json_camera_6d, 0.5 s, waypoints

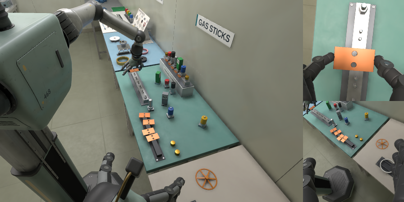R -22 148 339, 28 -8 96, 90 37 -23, 126, tips 0 -75 145, 23 74 147, 0 74 147, -23 74 147. L -131 -235 1291, -17 41 90, 94 -21 28, 64, tips 0 43 145, 23 -87 140, 0 -39 147, -23 -87 140. Base. Camera 798, 0 -75 -67
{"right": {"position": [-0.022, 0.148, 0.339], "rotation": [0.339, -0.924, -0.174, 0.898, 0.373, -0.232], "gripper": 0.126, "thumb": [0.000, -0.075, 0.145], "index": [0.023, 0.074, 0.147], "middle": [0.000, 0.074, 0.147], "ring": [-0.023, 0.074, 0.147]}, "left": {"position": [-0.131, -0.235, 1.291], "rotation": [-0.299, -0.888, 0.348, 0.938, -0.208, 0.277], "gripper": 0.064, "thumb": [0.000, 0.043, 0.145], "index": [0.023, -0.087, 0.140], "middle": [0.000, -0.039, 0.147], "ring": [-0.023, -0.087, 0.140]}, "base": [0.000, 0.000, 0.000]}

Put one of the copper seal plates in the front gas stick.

{"right": {"position": [-0.021, 0.148, 0.339], "rotation": [0.340, -0.924, -0.175, 0.898, 0.374, -0.231], "gripper": 0.126, "thumb": [0.000, -0.075, 0.145], "index": [0.023, 0.074, 0.147], "middle": [0.000, 0.074, 0.147], "ring": [-0.023, 0.074, 0.147]}, "left": {"position": [-0.143, -0.243, 1.361], "rotation": [-0.297, -0.893, 0.338, 0.941, -0.215, 0.261], "gripper": 0.049, "thumb": [0.000, 0.038, 0.145], "index": [0.023, -0.088, 0.140], "middle": [0.000, -0.033, 0.146], "ring": [-0.023, -0.088, 0.140]}, "base": [0.000, 0.000, 0.000]}
